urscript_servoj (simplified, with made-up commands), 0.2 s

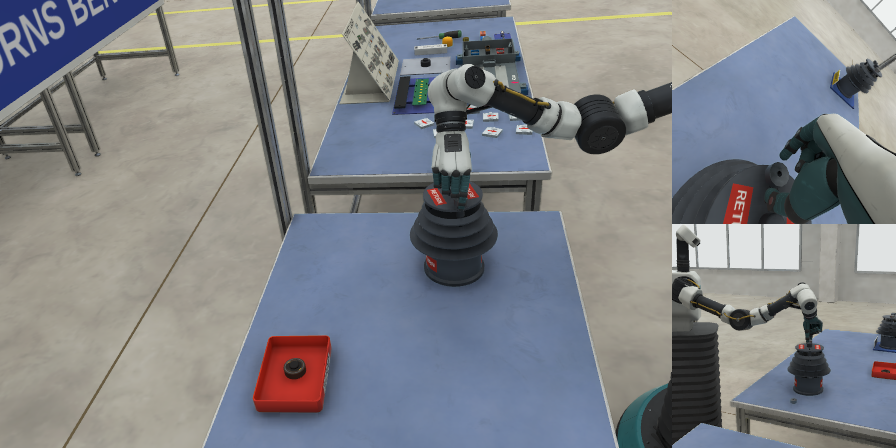R joints 64 24 58 51 -108 -61, 608 -342 226, 0 0 -100, 45 89 0, 22, tips 15 21 124, 15 73 126, 6 43 74, -10 41 66, -22 39 60. Torso joints 348. Base. Camera 1152 620 923, -22 -80 -56, -93 34 -12
servoj([1.1159, 0.4109, 1.0200, 0.8908, -1.8823, -1.0627])
rq_move(196)
set_thumb([0.015, 0.021, 0.124])
set_index([0.015, 0.073, 0.126])
set_middle([0.006, 0.043, 0.074])
set_ring([-0.010, 0.041, 0.066])
set_little([-0.022, 0.039, 0.060])
set_torso([0.348])
set_base([0.000, 0.000, 0.0000])

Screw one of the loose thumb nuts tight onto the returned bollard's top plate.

servoj([1.1169, 0.4101, 1.0171, 0.8869, -1.8795, -1.0613])
rq_move(207)
set_thumb([0.015, 0.025, 0.124])
set_index([0.015, 0.067, 0.125])
set_little([-0.021, 0.039, 0.059])
set_base([0.000, 0.000, 0.0001])
